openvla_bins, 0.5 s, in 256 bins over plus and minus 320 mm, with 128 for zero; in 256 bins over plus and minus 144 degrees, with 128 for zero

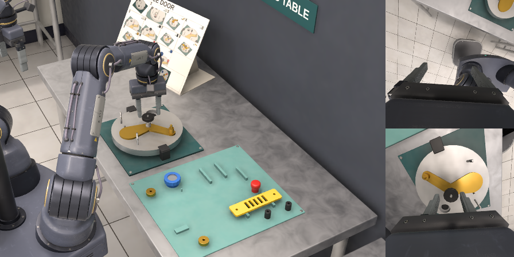R -144 -54 1849, -1 80 60, -96 16 -22, 51. L -545 -209 1713, -1 80 60, 70 43 -57, 110. Base. Camera 1172, 1 -80 -60

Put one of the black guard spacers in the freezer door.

165 144 104 128 110 115 69 128 128 128 128 128 128 255 128 128 128
